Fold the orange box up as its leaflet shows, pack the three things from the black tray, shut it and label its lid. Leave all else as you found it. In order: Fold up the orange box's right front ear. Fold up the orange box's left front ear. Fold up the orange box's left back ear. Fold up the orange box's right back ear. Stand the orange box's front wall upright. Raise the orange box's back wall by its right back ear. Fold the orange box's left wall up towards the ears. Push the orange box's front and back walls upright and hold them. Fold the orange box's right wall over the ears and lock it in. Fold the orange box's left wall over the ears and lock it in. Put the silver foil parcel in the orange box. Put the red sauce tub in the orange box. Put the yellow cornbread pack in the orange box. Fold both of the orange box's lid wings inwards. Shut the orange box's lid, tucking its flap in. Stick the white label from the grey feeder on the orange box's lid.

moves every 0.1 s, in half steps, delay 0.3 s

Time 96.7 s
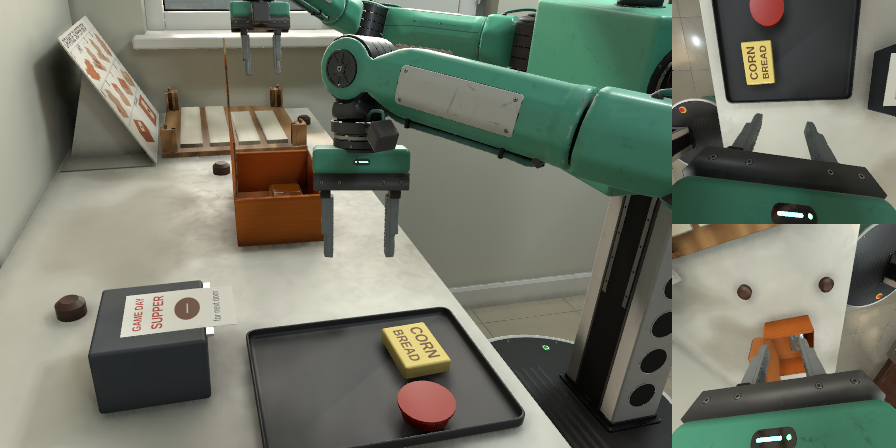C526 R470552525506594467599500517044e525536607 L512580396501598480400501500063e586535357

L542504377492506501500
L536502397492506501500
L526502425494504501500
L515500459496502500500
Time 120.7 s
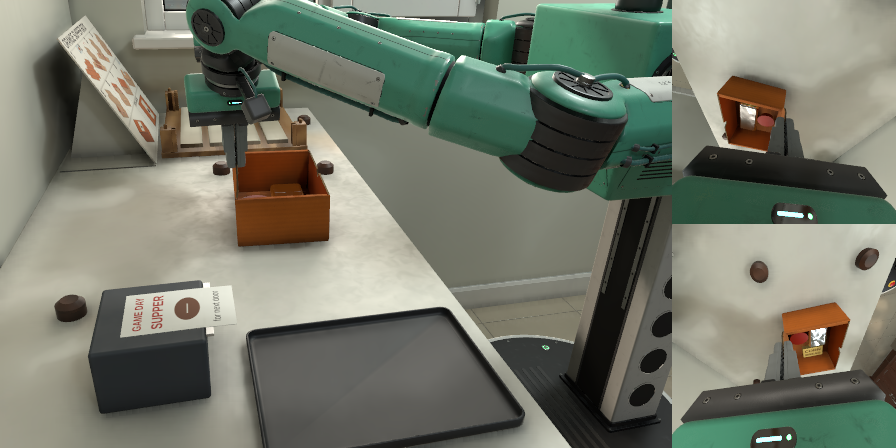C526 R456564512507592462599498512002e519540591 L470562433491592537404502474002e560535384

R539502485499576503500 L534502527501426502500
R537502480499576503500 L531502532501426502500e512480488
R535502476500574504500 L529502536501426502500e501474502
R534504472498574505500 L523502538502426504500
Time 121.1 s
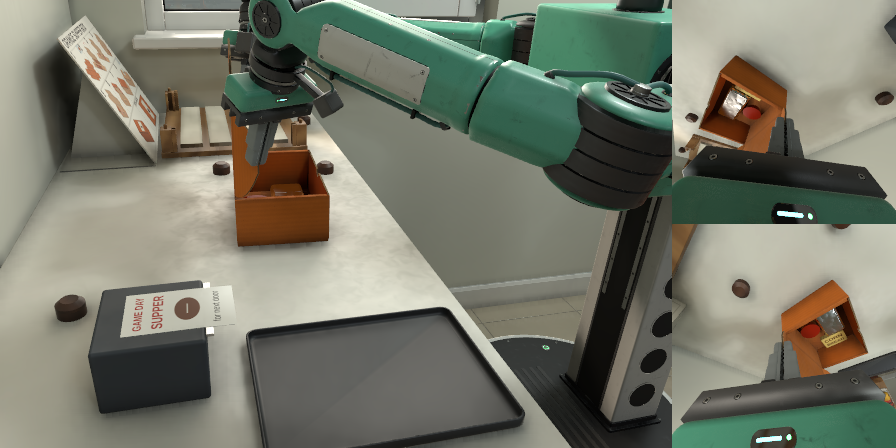C526 R464564511484592464593501463002e523542603 L477562437472592528425498433002e567536373

R532504469496574506500 L519504540502426505500
R529506466493574510500 L516506541504428509500
R526510465493572514500 L514508542504430514500
R524514470490560522500 L514514537503440521500
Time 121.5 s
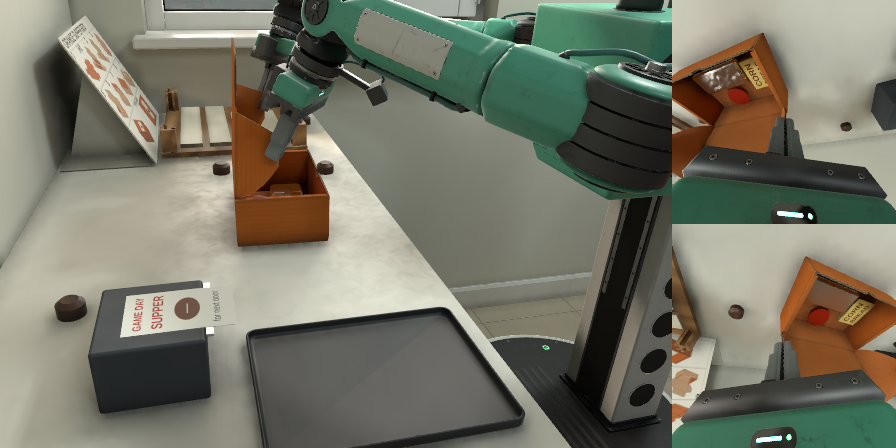C526 R471565506464590476559502419002e524540604 L482563444457590510472497404002e569531372

R524522481489540531500 L518522527500460530500
R524528490491520539500 L522528516497480538500
R523532497493508544500e505526511 L524532509494492542500e501520497
R519534503496500545500 L521534504492500543500e509528485
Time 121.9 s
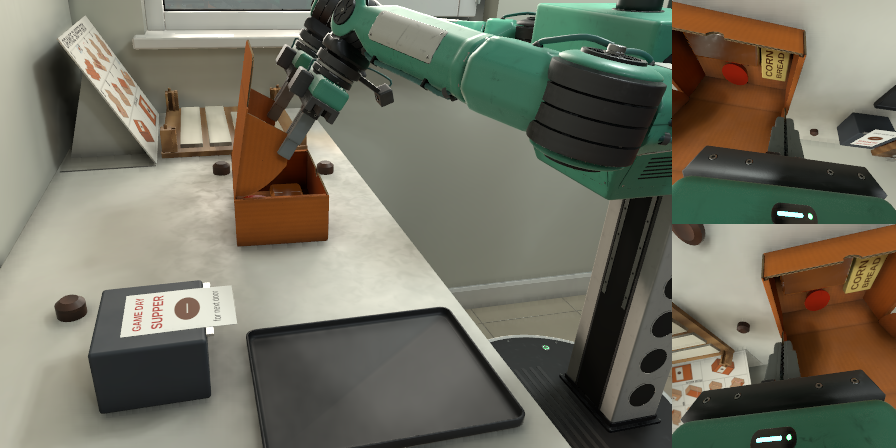C526 R477567500445583491515499401002e520539595 L484566452445582489520500402002e564529378

R516536506500494544500 L518536501489506540500
R510534507502492540500 L514532498487510536500
R506528508506490534500e509520516 L512528497486512528500
R505520507507492525500 L510520498489510520500
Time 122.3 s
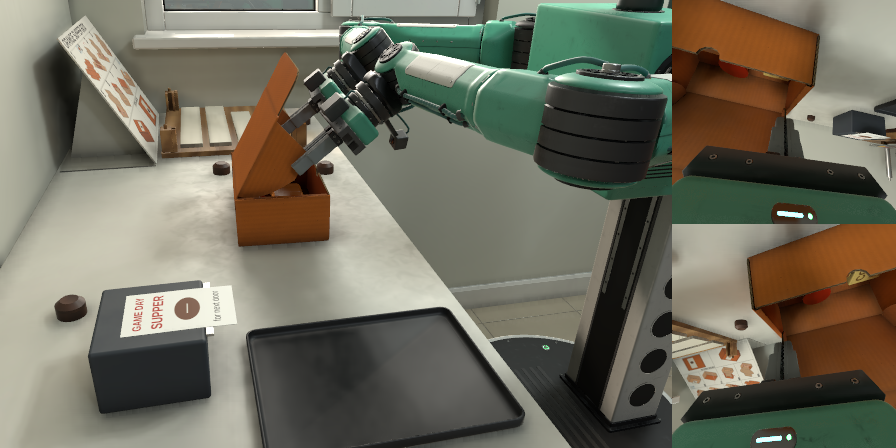C526 R481574500421561489511495401002e521545598 L489573453422560482525504403002e565533376

hold
hold
hold
R502498499500500500500
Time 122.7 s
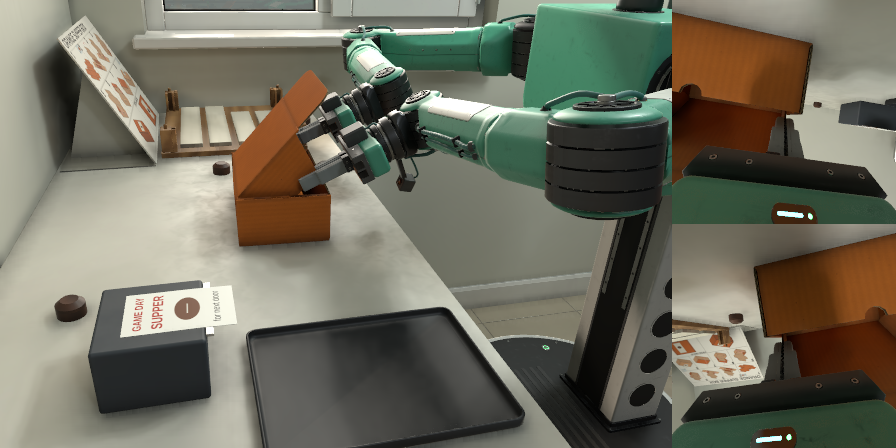C526 R483579501411542483518499402002e523550602 L491578452411542483518500402002e567539374

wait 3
R502498499500500500500
hold
L500500500
hold
R502498499500500500540
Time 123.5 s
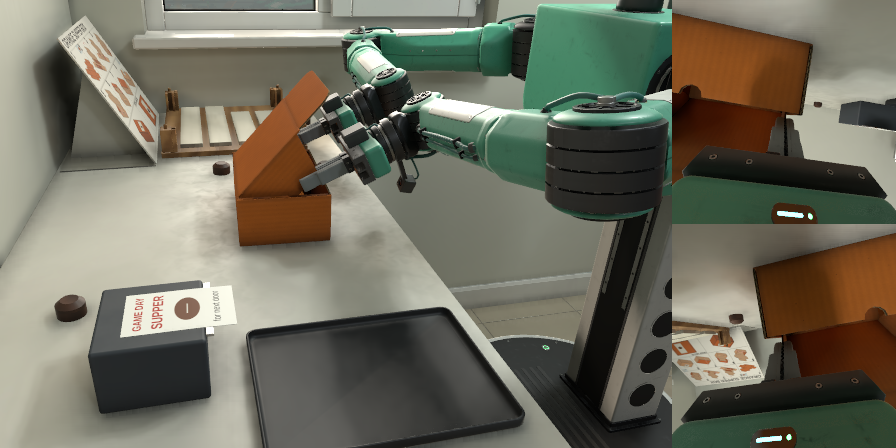C526 R483579501411542483517498402002e524551603 L491578452411542484518500402002e567540374

R502498499500500500540
R500498500501500502540
hold
hold
hold
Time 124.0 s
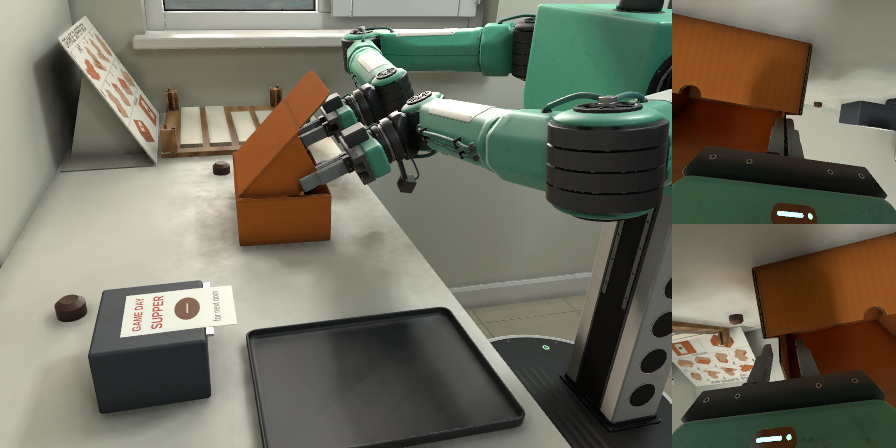C526 R483579501411542483517498402043e523551602 L491578452411542484518500402002e567540374

R508496503502500499500
R531482515506498499500
R548464529511492500500
R538440547527476492500
R516422556544460485500
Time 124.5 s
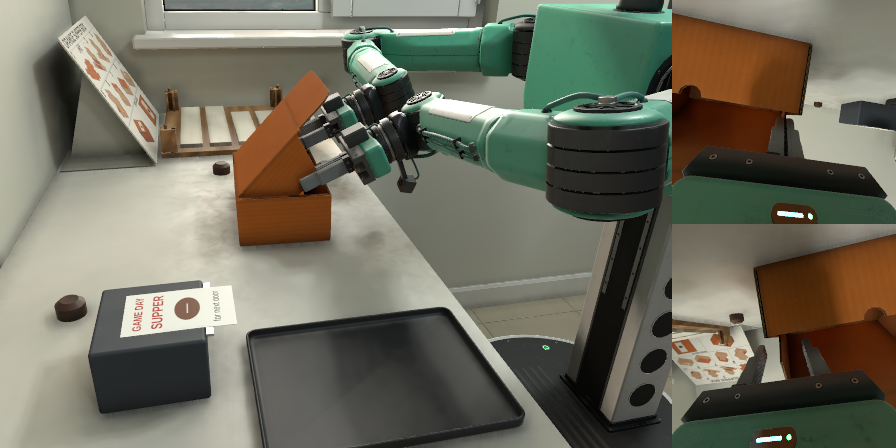C526 R484579501411542484517499402053e524551602 L491578452411542484518500402002e567540374

R499418546552452484500e551406576
R487424525554448483500
R478428501556448482500
R477432486557448481500
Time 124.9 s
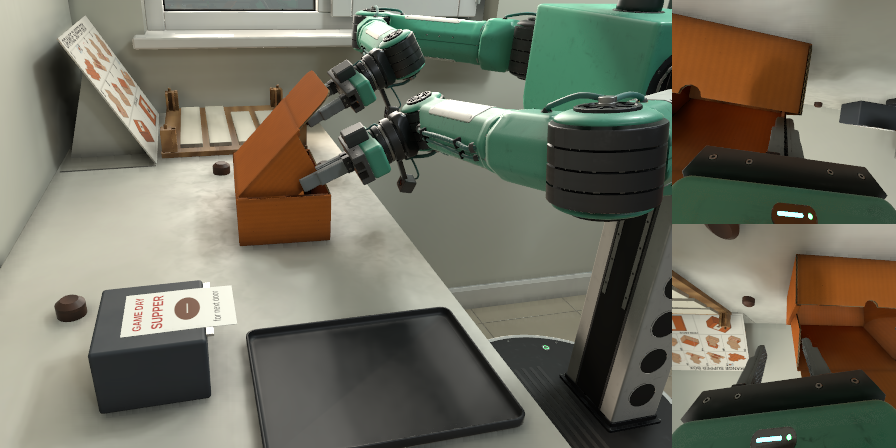C526 R490566512418552477538520410053e530541615 L491578452411542484518500402002e567540374

R475436478557446481500
R475438472556446482500
R480448454556448482500
R487462431552452484500
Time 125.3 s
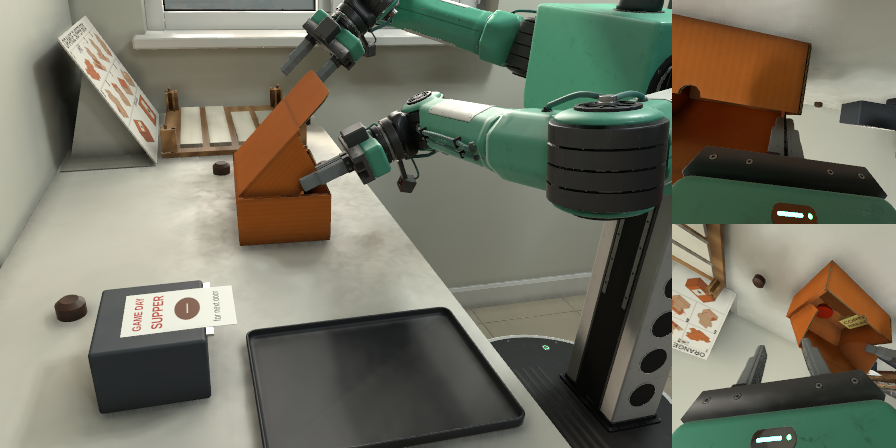C526 R485551511435572474571544445053e534524618 L491578453411542484518500402002e567540374

R498484405543460488500
R507502390535468489500
R510510398527474492500e474474376
R510512419520480496500
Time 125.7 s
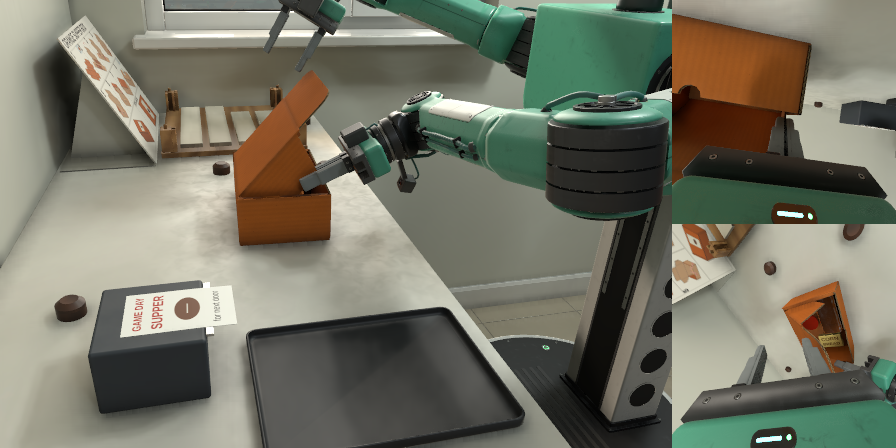C526 R481542500453587484588546493053e528511601 L491578453411542484518500402002e567540374

R522524460510490498500
R532536493
R527540508
R518540507
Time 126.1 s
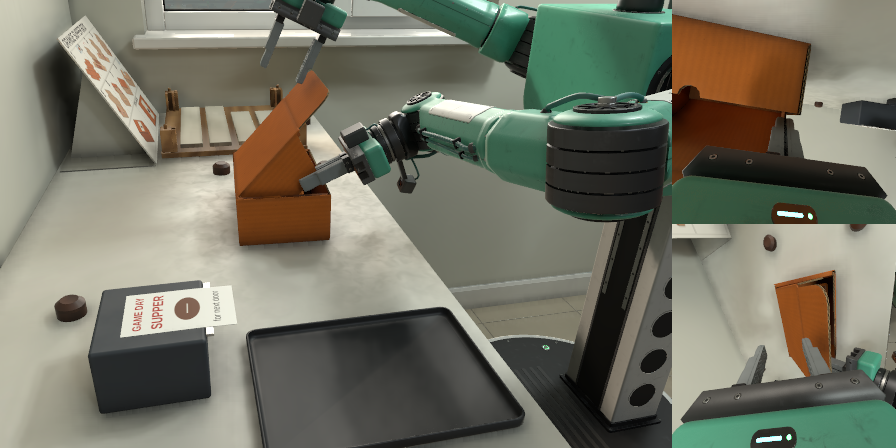C526 R483544480460591493590541517053e522505577 L491578452411542484517500402002e567540374

R509544505499500503500
R502548504500500504500
R499548503501500506500
R499544503500500504500
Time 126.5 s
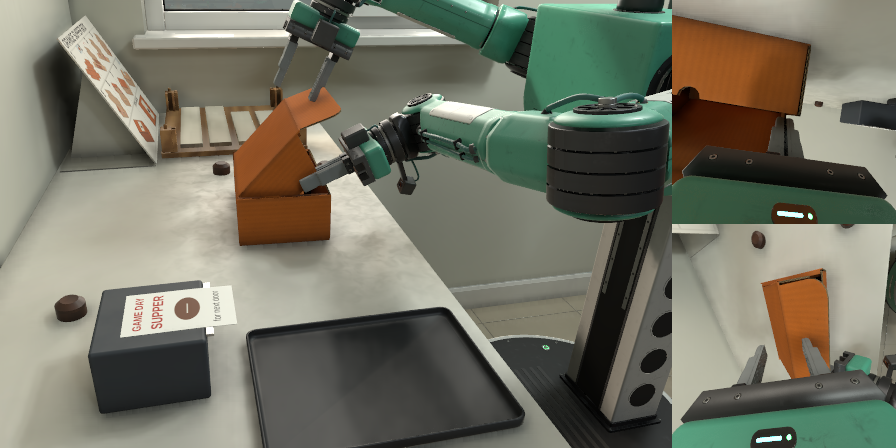C526 R488552481460591493590541517053e521508577 L491578452410541484517500402002e567540374

R496538502500500504500
R492534501500500504500
R489528500
R487524499
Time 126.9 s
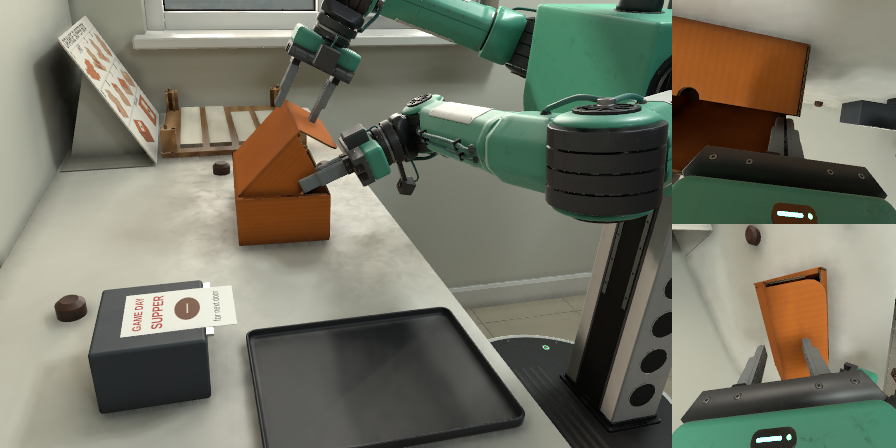C526 R488560481457590492588544517052e520512578 L491578452410541484517499402002e567540374

R487518499
R489516500501500497500
R492510501
hold
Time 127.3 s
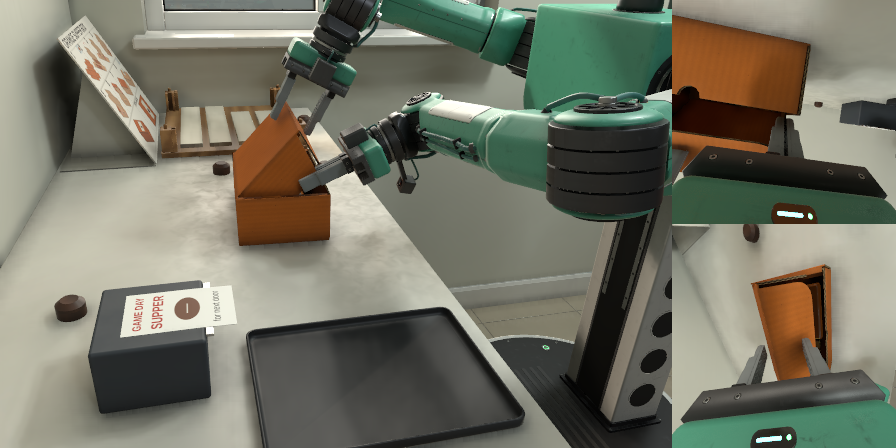C526 R486565480456589492588545517053e519515577 L491578452411542484518500402002e567540374

hold
R501500502499502503504 L503500503502502499510
hold
hold
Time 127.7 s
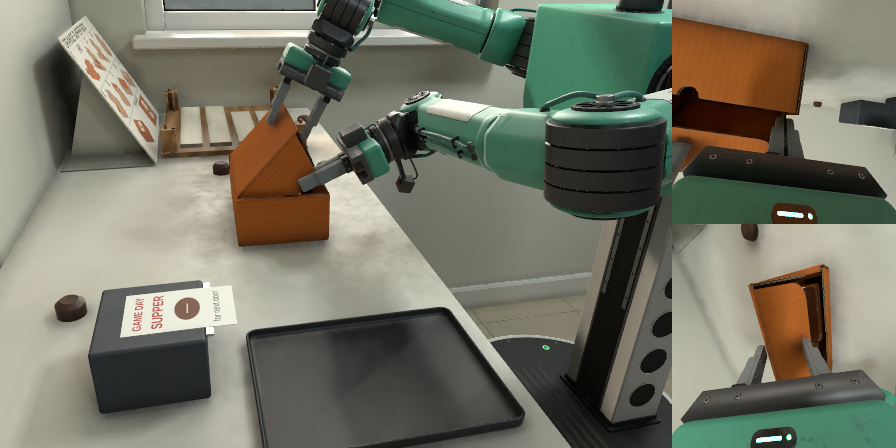C526 R484567480457590493588543517053e519516577 L490578452411542483518499402002e567540374

R498500501500500500500 L521488504
L549472507
L559464496502500495500
L553468470503500488500e536470462
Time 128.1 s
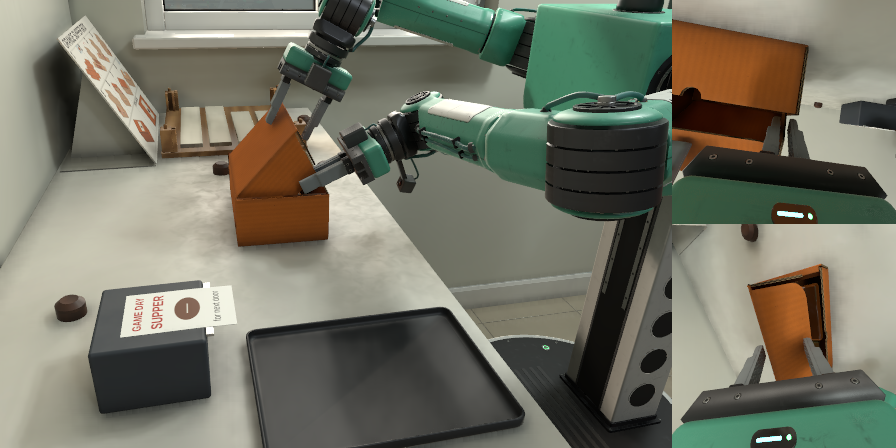C526 R484567480457590493588544517057e519516577 L491578452411543484518499402012e567540374

R501514502500500504500 L536474438501500473500
R500534504498498510500 L521478414500502461500
R501544506496498517500 L505486406489508461500
R504538505497500523500 L489496404471518473500
